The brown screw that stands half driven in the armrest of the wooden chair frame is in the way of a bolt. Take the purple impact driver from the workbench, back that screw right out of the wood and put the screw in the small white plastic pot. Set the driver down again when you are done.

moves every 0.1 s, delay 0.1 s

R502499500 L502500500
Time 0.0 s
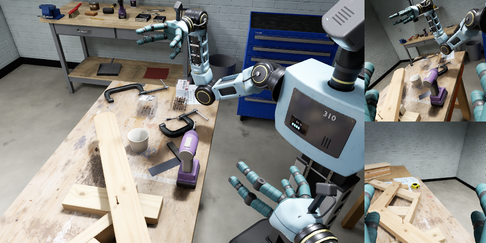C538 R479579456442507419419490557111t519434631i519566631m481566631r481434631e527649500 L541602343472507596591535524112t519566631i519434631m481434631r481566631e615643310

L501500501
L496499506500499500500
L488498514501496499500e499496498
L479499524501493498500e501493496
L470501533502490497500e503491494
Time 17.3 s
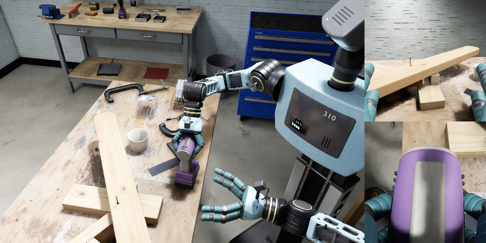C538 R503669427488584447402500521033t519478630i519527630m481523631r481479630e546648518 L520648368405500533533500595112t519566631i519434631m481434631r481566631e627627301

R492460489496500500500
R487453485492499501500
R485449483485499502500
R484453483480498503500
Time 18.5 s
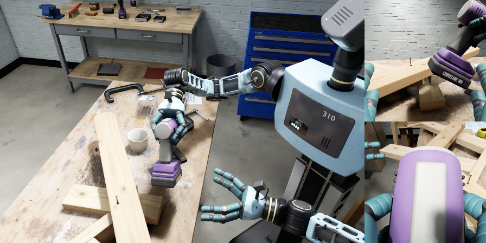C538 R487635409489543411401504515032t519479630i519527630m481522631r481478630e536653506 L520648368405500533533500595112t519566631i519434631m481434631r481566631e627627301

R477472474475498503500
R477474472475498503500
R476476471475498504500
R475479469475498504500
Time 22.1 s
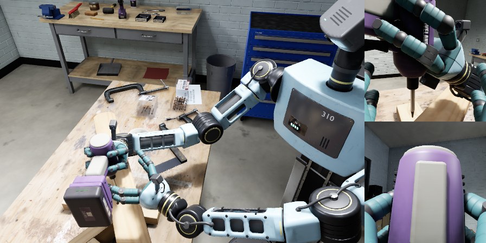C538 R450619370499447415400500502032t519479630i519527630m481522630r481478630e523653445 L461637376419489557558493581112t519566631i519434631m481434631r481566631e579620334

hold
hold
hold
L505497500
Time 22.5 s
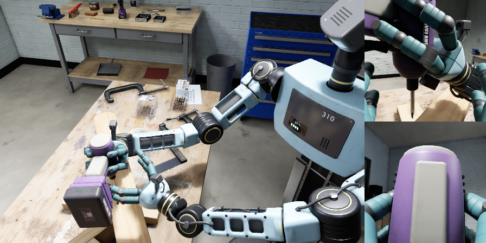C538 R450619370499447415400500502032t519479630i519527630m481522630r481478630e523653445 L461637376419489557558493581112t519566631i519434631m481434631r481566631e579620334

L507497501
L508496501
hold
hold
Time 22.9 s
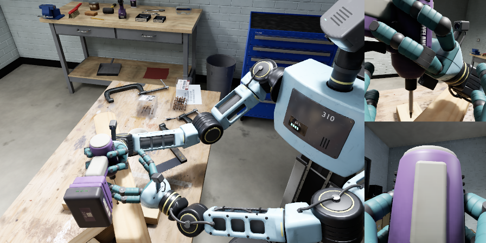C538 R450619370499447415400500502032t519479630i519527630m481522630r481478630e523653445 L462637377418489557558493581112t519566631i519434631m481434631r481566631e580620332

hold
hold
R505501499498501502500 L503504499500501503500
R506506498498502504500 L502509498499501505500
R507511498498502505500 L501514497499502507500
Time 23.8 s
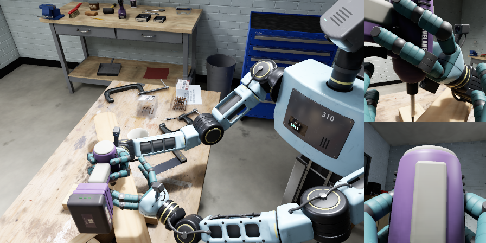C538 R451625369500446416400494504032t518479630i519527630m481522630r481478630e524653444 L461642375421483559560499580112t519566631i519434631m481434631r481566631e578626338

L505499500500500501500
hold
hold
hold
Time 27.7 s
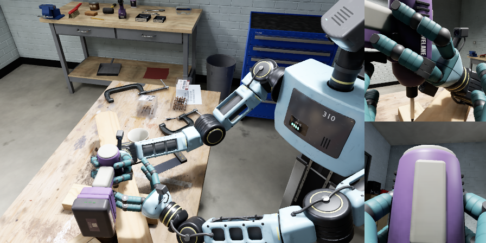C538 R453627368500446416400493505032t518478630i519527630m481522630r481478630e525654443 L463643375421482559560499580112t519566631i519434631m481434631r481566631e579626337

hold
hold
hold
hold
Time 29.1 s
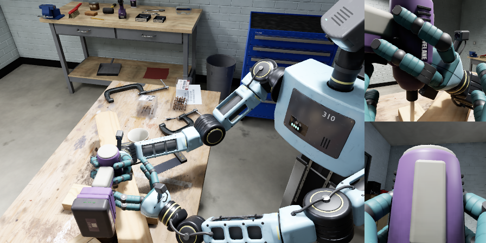C538 R452627368500446416400493505032t518478630i519527630m481522630r481478630e525654443 L462641375421483559560498580112t519566631i519433631m481434631r481566631e578626337

Ri499468487m499467482r499524491
Ri499468487m499467482r499524491
Rt501519494i499468487m499467482r499524491 Li500502500
Ri499468487m499467482r499524491
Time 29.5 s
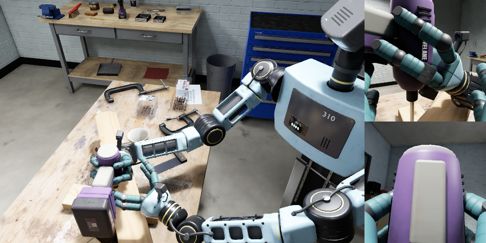C538 R452627368500446416400493505032t519478630i519527630m481522630r481478630e525654443 L462641375421482559560498580112t519566631i519434631m481434631r481566631e579626337

Ri499468487m499467482r499524491
Ri499468486m499467482r499524491
Ri499468486m499467482r499524491
Ri499468486m499467482r499524491
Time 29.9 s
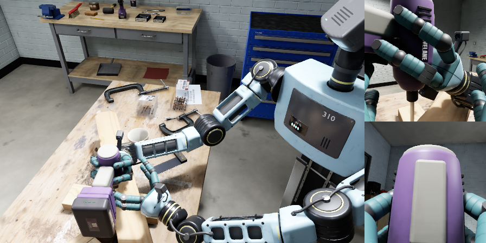C538 R453627368500446416400493505032t519478630i519527630m481522630r481478630e525654443 L462641375421482559560498580112t519566631i519434631m481434631r481566631e578626337

Ri499468487m499467482r499524491
Ri499468487m499467482r499524491
Ri499468486m499467482r499524491
Ri499468486m499467482r499524491
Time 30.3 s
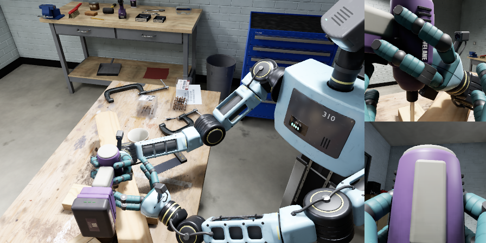C538 R452627368500446416400493505032t519478630i519527630m481522630r481478630e525654443 L462641375421482559560498580112t519566631i519434631m481434631r481566631e578626337

Ri499468486m499467482r499524491 Li500502501
Ri499468486m499467482r499524491
Ri499468486m499467482r499524491
Ri499468486m499467482r499524491
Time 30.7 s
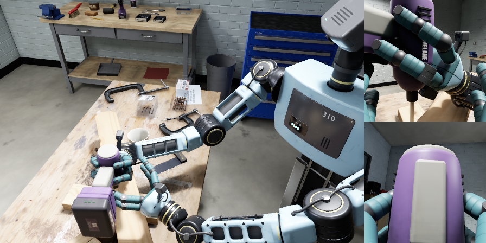C538 R452627368500446416400493505032t519478630i519527630m481522630r481478630e525654443 L462641375421482559560498580112t519566631i519434631m481434631r481566631e578626337

Ri499468486m499467482r499524491
Ri499468486m499467482r499524491 Li500502501
hold
hold
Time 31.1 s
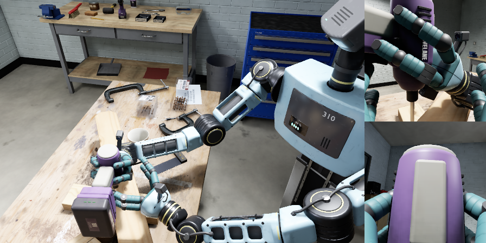C538 R452627368500446416400493505032t519478630i519527630m481522630r481478630e525654443 L462641375421482559560498580112t519566631i519434631m481434631r481566631e578626337

hold
Li500502501
hold
hold
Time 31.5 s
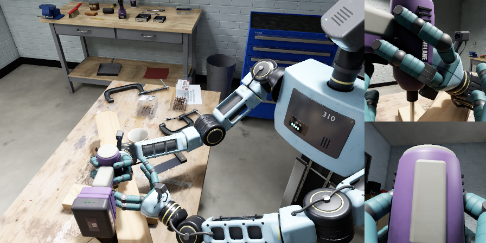C538 R452627368500446416400493505032t519478630i519527630m481522630r481478630e525654443 L462641375421482559560498580112t519566631i519434631m481434631r481566631e578626337

L503498501
R503499501 Li500502501
L503499501
hold
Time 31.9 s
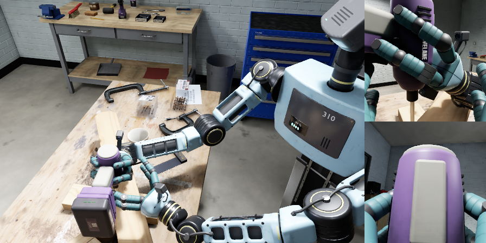C538 R452627368500446416400493505032t519478630i519527630m481522630r481478630e525654443 L462641375421482559560498580112t519566631i519434631m481434631r481566631e578626337

hold
L503498501
R503499501
hold
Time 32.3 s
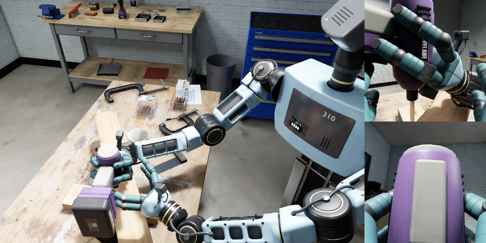C538 R452627368500446416400493505032t519478630i519527630m481522630r481478630e525654443 L462642375421482559560498580112t519566631i519434631m481434631r481566631e578626337

hold
hold
hold
hold
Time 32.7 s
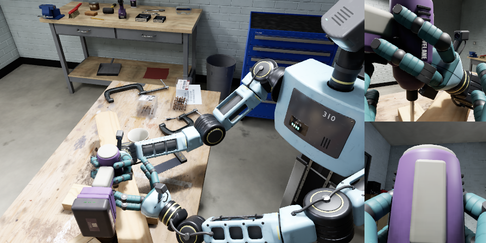C538 R452627368500446416400493505032t519478630i519527630m481522630r481478630e525654443 L462642375421482559560498580112t519566631i519434631m481434631r481566631e578626337

hold
hold
Li500503501
hold
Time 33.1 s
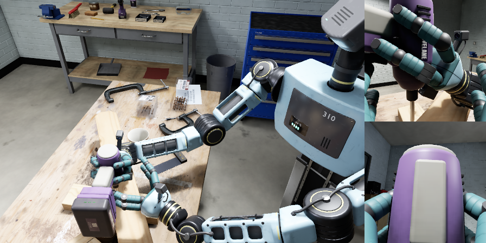C538 R452627368500446416400493505032t519478630i519527630m481522630r481478630e525654443 L462642375421482559560498580112t519566631i519434631m481434631r481566631e578626337

hold
hold
hold
hold
hold
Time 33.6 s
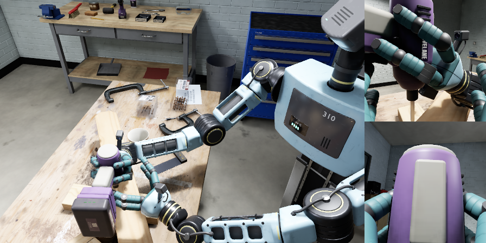C538 R452627368500446416400493505032t519478630i519527630m481522630r481478630e525654443 L462642375421482559560498580112t519566631i519434631m481434631r481566631e578626337

L503497501
hold
hold
L503497500
hold
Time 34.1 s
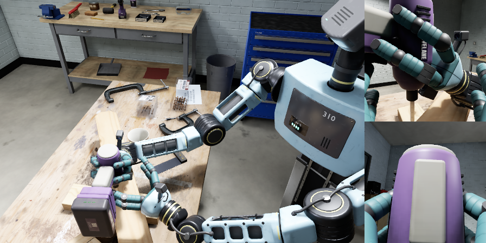C538 R453627368500446416400493505032t519478630i519527630m481522630r481478630e525654443 L462641375421482559560498580112t519566631i519433631m481434631r481566631e578626337

hold
hold
Li500504501
hold
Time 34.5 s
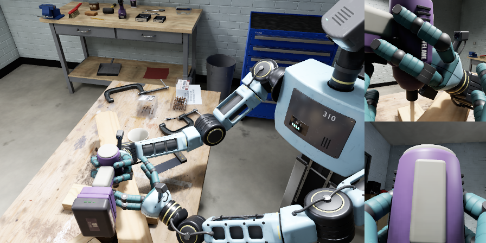C538 R453627368500446416400493505032t519478631i519527630m481522630r481478630e525654443 L462641375421482559560498580112t519566631i519434631m481434631r481566631e578626337

hold
hold
hold
hold
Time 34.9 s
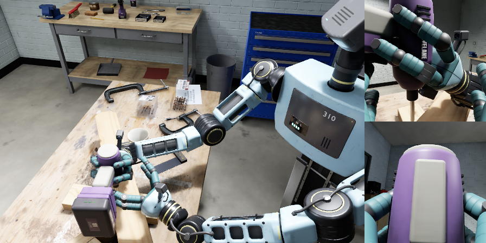C538 R453627368500446416400493505032t519478631i519527630m481522630r481478630e525654443 L462641375421482559560498580112t519566631i519434631m481434631r481566631e578626337

hold
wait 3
R502500501 L502497501
hold
R502499501 Li500504502
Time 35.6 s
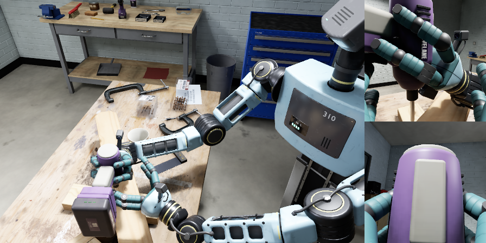C538 R453627368500446416400493505032t519478631i519527630m481522630r481478630e524654443 L462641375421483559560498580112t519566631i519434631m481434631r481566631e578625337

L502497500i500504502
hold
R503499501
hold
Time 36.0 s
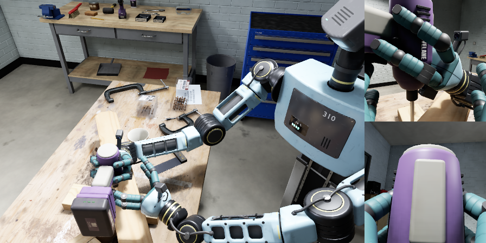C538 R452626368500446416400493505032t519478631i519527630m481522630r481478630e524654443 L462641375421483559560498580112t519566631i519434631m481434631r481566631e578625337

hold
L502497501
R503499501
hold
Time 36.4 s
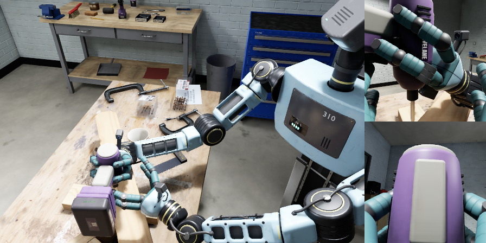C538 R452626368500446416400493505032t519478631i519527630m481522630r481478630e524654443 L462641375421482559560498580112t519566631i519434631m481434631r481566631e578625337

Rt499519493r500524492 L503497501
hold
R503499501 L503497500
hold
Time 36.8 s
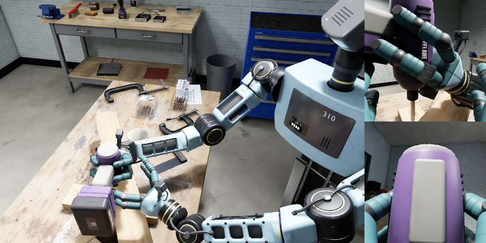C538 R452626368500446416400493505032t518478631i519527630m481522630r481478630e524654443 L462640375421482559560498580112t519566631i519434631m481434631r481566631e578625337

hold
hold
R503501500
hold
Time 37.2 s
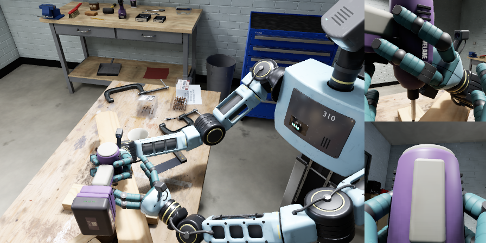C538 R452626369500447415400493505032t518478631i519526630m481522630r481478630e524654443 L462640375421483559561498580112t519566631i519435632m481434631r481566631e578625337

hold
hold
Li500502500
hold
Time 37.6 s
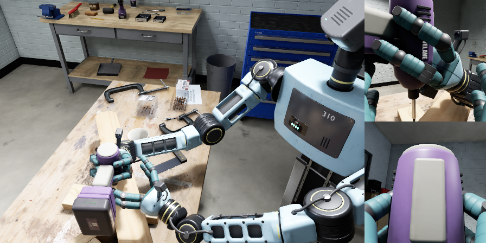C538 R452626369501447415400492504032t518478631i519526630m481522630r481478630e524654444 L462640375421483559561498580112t519566631i519435632m481434631r481566631e578625336

hold
hold
Li500501501
hold
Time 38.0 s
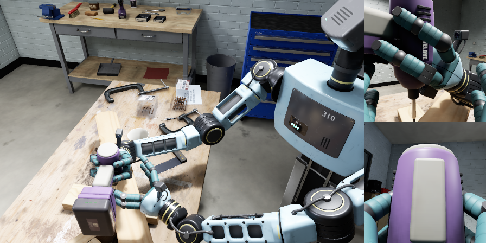C538 R452626369501447415400492504032t518478631i519526630m481521630r481478630e524654444 L462640375421483559561498579112t519566631i519435631m481434631r481566631e578625336

hold
Li500501500
hold
hold
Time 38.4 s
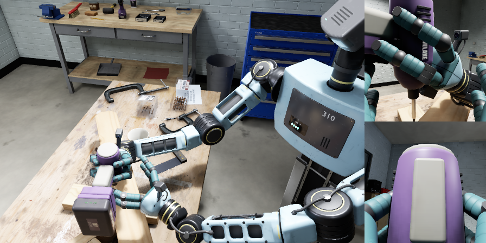C538 R452626368501447415400492504032t518478631i519526630m481521630r481478630e524654444 L462640375421483559561498580112t519566631i519435631m481434631r481566631e579625336

hold
hold
Li500500501
Li500500501
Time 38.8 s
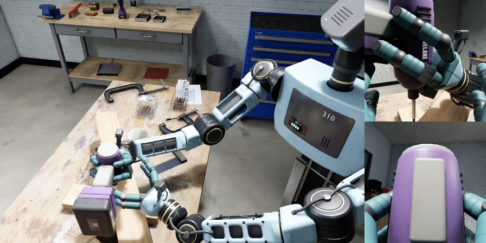C538 R452626368501447415400492504032t518478631i519526630m481521630r481478630e524654443 L462640375421483559561498579112t519566631i519435631m481434631r481566631e578625336

Li500499500
Li500500499
R504499500 L503498500i500500499
L503499500
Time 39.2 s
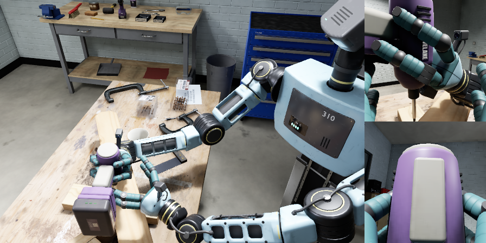C538 R452626368501447415400492504032t518478631i519526630m481521630r481477630e524654443 L462640375421483559561498580112t519566631i519435631m481434631r481566631e579625336

R504498500 L503500500
R504497499 L504500499i500499500
R505497499 L504499498
R505496498 L505498497i500499500
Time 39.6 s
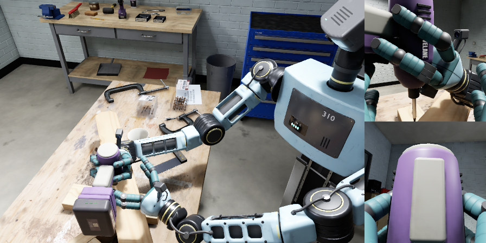C538 R452626368500447415400492504032t518478631i519526630m481521630r481477630e524654443 L462641375421483559561498580112t519566631i519434631m481434631r481566631e579625336

hold
R505497499
Li500498499
hold
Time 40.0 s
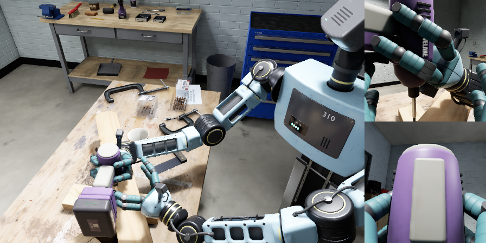C538 R453625368500446416400493504032t518478631i519526630m481521630r481477630e525654443 L463641374421483559560498580112t519566631i519435631m481434631r481566631e579625336

hold
hold
hold
hold
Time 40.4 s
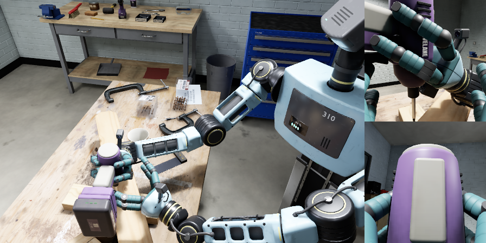C538 R453625368500446416400493505032t518478631i519526630m481521630r481477630e525654443 L463641374421482559560498580112t519566631i519434631m481434631r481566631e579625336

hold
hold
hold
R504498501 L504497500i500498500
